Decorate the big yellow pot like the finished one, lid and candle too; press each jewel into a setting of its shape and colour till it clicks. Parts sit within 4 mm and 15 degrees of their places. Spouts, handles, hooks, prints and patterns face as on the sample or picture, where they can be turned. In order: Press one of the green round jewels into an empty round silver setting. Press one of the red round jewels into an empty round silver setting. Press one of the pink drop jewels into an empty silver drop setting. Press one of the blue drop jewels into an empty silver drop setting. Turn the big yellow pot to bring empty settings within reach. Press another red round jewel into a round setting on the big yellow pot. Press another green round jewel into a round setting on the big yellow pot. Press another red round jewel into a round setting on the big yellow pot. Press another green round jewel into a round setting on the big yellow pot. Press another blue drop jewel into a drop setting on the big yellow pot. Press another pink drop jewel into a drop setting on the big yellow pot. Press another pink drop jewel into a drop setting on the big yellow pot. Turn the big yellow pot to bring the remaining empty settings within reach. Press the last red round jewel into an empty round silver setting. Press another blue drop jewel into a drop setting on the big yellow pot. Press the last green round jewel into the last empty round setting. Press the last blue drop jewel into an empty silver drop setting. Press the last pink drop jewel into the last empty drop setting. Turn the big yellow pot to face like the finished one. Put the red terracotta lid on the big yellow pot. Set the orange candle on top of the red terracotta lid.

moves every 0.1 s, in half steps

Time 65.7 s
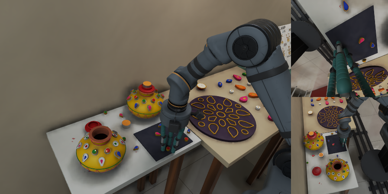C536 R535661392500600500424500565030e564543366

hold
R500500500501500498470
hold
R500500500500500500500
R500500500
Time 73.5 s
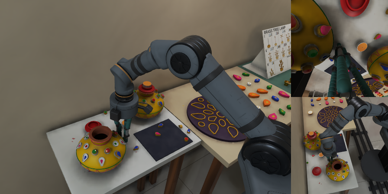C536 R491663403501600500442500582015e533558374

hold
R500496500
R503480499501496503500
R504462495502492505500
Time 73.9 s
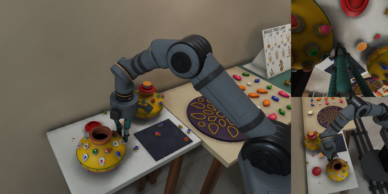C536 R491661403500600501441499581015e533557374

R509450489507482509500
R510450485509474515500
R512452477510472517500
R511456472510470517500
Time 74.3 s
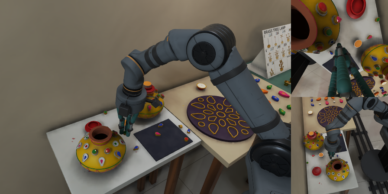C536 R493652401491599506431489572015e544547367

R510460465510470517500
R507464462510470517500
R506468459511470515500
R501472455511470515500
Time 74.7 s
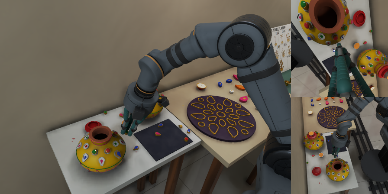C536 R495642392474596511418472550015e556539358

R495476453508470516500
R492478451508470516500
R486480454510470517500
R484484455510472517500
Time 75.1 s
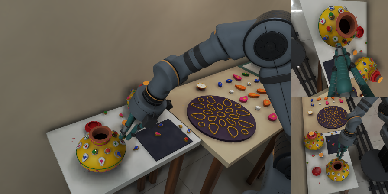C536 R494638381460591512414458528015e565535350

R480490464506482511500
R478494474502490505500
R484498485499496502500
hold
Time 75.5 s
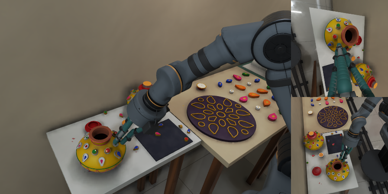C536 R490636375454588511414453519015e566535348

hold
hold
R497508501
R497512503
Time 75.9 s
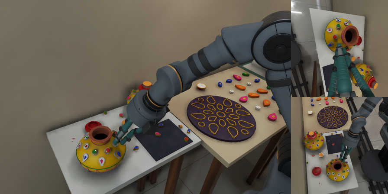C536 R490637375454588510414452519015e566535348

R495512502
R496510500
R494512500
R493514501
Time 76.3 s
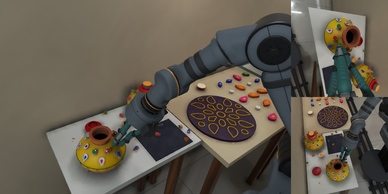C536 R489639376453588510414452519015e564536348

R490518503
R490522503500498500500
R490522504
hold
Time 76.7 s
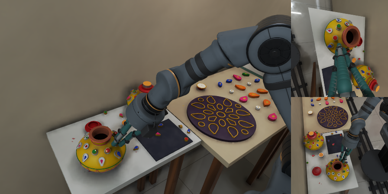C536 R489639376452587510415451518014e564537349

R492516503
R495510502
R495508502
hold
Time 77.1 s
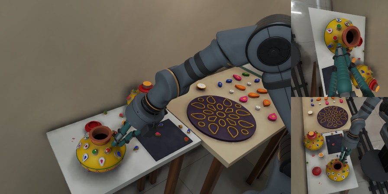C536 R489639376453588510414452518014e564537349

hold
R497506501500500500510
R499504502500500500508
R500500500
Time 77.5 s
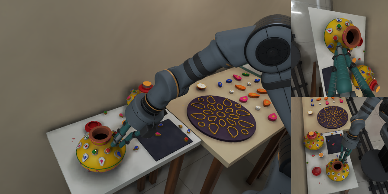C536 R488640376453588510414452518022e564537349

R504494500
R517484505499504497500
R533478515497510497500
R543484526493520495500
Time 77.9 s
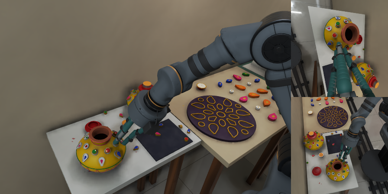C536 R492637377454588511414453522023e567534348

R547496534490530492500
R546508540489536489500
R544516541487536488500
R543520543487536488500e497512518
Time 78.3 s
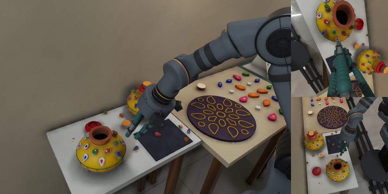C536 R501637384462592514419460542023e569533351

R542520545489536489500
R540520544490536492500
R538522545489536491500
R538524545489536489500
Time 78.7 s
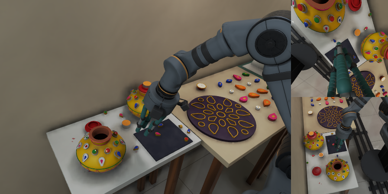C536 R510641394473595514431470566023e568536356

R538524545489536489500
R538524545489534489500
R535524547489534489500
R534524548491536490500
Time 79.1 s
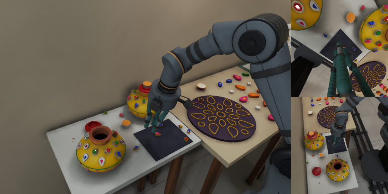C536 R519647405485598510452484586023e565540364

R534524548491536490500
R534524548489536491500
R534526548489536491500
R532526550491534490500
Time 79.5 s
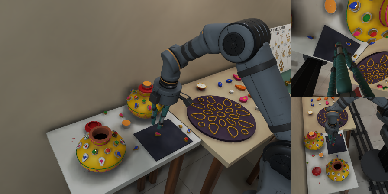C536 R526652416494600505476494597023e562546375

R530524549491532490500
R523524539494520493500
R515522528497510497500
R507514514
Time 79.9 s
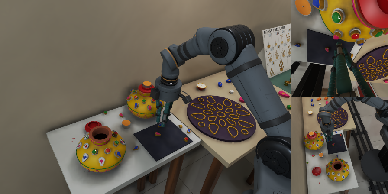C536 R531657424500600499492501600023e560552383

hold
hold
hold
R497508501502498501500
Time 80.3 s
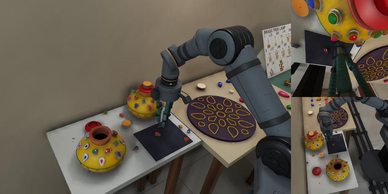C536 R531658425500600500493500600023e560553384

R493516501502496501500
R496516500
R498510499
R501506498
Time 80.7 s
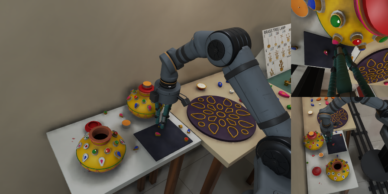C536 R530661425500600501491499600023e559554384

hold
hold
hold
R499500502500500500477
hold
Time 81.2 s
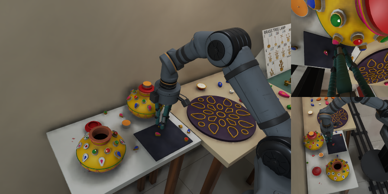C536 R530661425500600501491499600022e559554384

hold
hold
hold
hold
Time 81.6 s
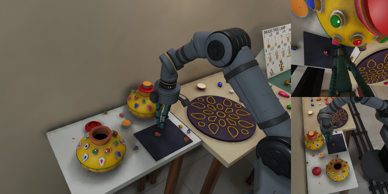C536 R530661425500600501491499600014e559555384

hold
hold
R498492495
R489478485501500498500
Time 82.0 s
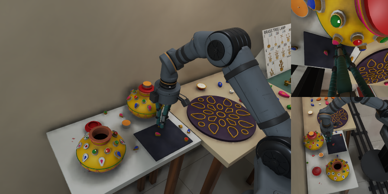C536 R530661425500600501491499600014e559554384

R478464469505496493500
R466454452511494489500
R458452438512492486500e472466437
R455452430514492482500
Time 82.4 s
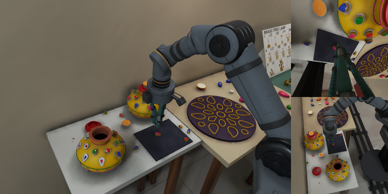C536 R523652415506600508487493599014e554547374

R454456427516492483500
R451458424516490483500
R450462421516490483500
R448466421516490481500
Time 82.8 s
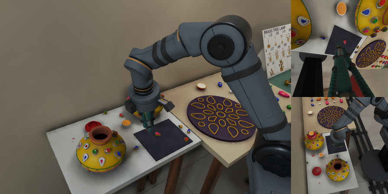C536 R513642399517596521478483596014e546541360

R447470423516490481500
R445472424516492483500
R442474425516492483500
R439478426516490483500
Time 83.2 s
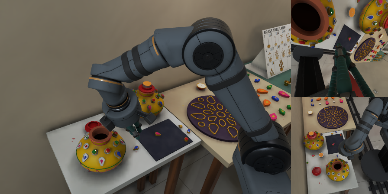C536 R502636382528590534469475592014e532541348

R432484427516490483500
R431490431516492483500
R427496436518490482500e404544439
R421502440518490482500e398554437
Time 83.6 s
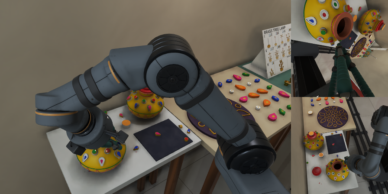C536 R487633367536580547459468586014e513547335

R419510450518490483500
R415518464515490484500
R420524478513492488500
R432528492510494491500
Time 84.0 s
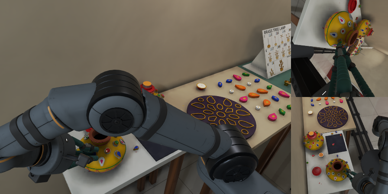C536 R469636358542570558450465579014e491560324

R449528503506494496500
R466524510
R480516511
R493508508
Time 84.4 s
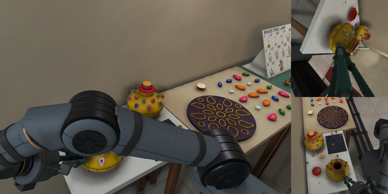C536 R461641360542567561448463577014e483567321

hold
hold
R503502503499498497500
R503506508499496497500
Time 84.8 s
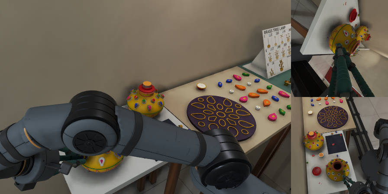C536 R461642360542567561447464577014e483567322

R504508510
R505508509
R506508507
R505510509
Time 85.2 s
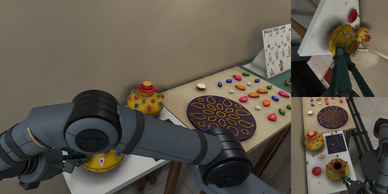C536 R462643362541567561446464576014e484568323

R508512512
R509516515
R509516515
hold
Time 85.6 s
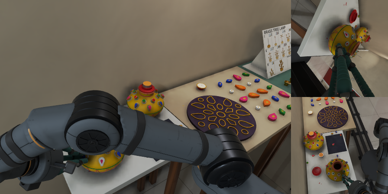C536 R462643362541567562445463575014e484568323

R507512509
R504506506
R504506506
hold
hold
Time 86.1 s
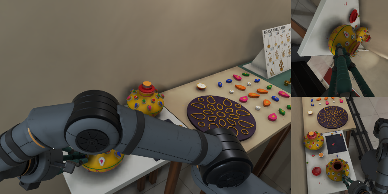C536 R462643362541567562446464576014e484568323

R503504503498500499516
R501500503
R500498500
R498494495
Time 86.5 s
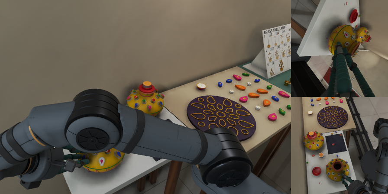C536 R462643362541568561445465576029e484567323

R498484484
R503470476499502502500
R532460474493506508500
R562460480486508514500
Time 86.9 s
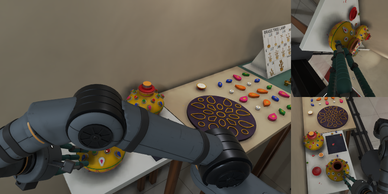C536 R464638357541570559448465578030e488562322

R587470503482510518500e604434546
R596482519479512520500
R598494535477512519500
R592504544478512517500
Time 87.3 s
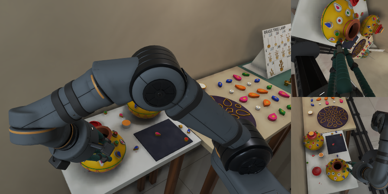C536 R484633361533583546458470585030e512547333

R587510552480512518500
R582514559479512520500
R578520564479512520500
R573524566480512518500
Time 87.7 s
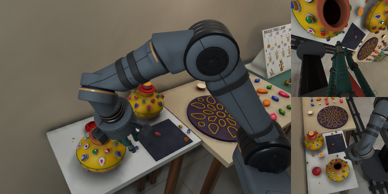C536 R502636373524592530469478593030e535540345

R567528570480512518500
R564530576480510518500
R559534578480510518500
R552538579481512520500e555520561
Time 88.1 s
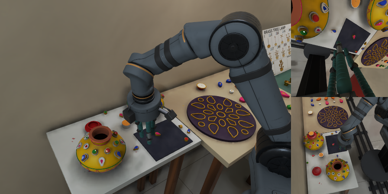C536 R515643389513598514479489597030e550539357

R546540579481512520500
R540540577482510517500
R529540568489506511500
R518540557495502507500
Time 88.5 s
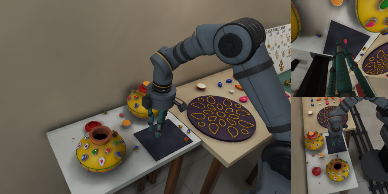C536 R524652405501600500487500599030e558545371

R510534539
R507528526
R502516512
hold
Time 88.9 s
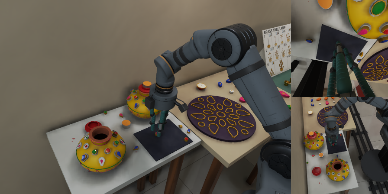C536 R525658412500600500487500599030e557550376

hold
hold
R497510501500498500500
R497518501
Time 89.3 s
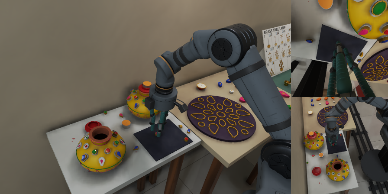C536 R525659411500600500487500599030e557550376

R497518501500498500500
R498514499
hold
hold
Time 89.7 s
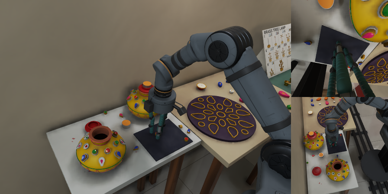C536 R525662411500600500486500599030e556552377

hold
R502500501500500500470
hold
hold
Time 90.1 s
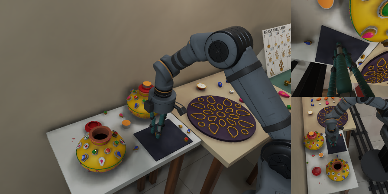C536 R525662412500600500486500599022e556552377

hold
hold
hold
hold
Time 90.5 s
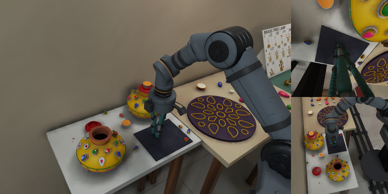C536 R525662412500600500486500599014e556552377

hold
R497490497499498502500
R493472491500496506500
R488462482501492513500
